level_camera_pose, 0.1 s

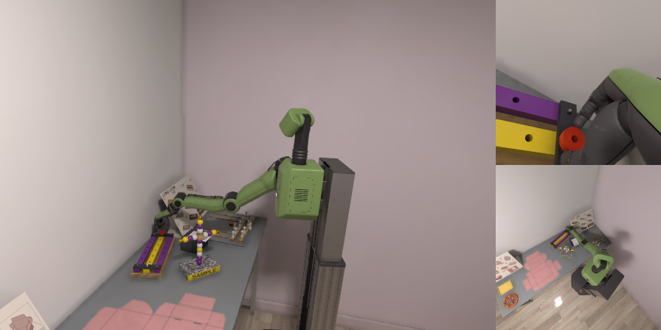R -430 824 1521, 0 100 0, -96 0 29, 20, tips 15 22 124, 16 69 125, 7 45 69, -10 42 62. Base. Camera 895, 2 26 96, 100 -6 0
R392706630500600500404500529020t500500500i500500500m500500500r500500500 B500500500

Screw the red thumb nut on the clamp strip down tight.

R393706630500600500404500529018t487502500i513498500m500500499
